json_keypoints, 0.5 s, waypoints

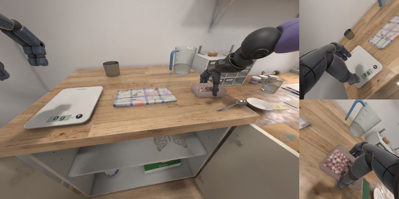R 580 -324 27, -1 1 -100, 99 -10 -1, 75, tips 16 -9 105, 26 82 107, 7 82 107. L 479 211 176, 0 1 -100, -100 9 0, 60, tips 17 -2 106, 26 -78 107, 7 -78 107. Head -9 36. Camera 239 -13 237, 80 -12 -58, -15 -99 0
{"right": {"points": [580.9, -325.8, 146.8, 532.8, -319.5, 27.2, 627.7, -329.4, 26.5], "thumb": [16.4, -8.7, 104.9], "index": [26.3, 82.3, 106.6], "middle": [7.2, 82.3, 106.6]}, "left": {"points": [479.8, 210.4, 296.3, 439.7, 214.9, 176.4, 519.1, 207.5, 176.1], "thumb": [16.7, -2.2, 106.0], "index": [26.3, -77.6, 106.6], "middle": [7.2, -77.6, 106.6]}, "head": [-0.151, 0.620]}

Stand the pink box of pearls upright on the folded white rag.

{"right": {"points": [580.6, -323.4, 166.6, 539.9, -317.9, 46.9, 619.9, -326.2, 46.3], "thumb": [15.9, 3.8, 107.7], "index": [26.3, 72.3, 106.7], "middle": [7.2, 76.3, 106.7]}, "left": {"points": [479.9, 210.3, 296.2, 439.6, 214.8, 176.4, 519.4, 207.3, 176.1], "thumb": [16.7, -2.1, 105.9], "index": [26.3, -77.4, 106.6], "middle": [7.2, -77.4, 106.6]}, "head": [-0.151, 0.619]}
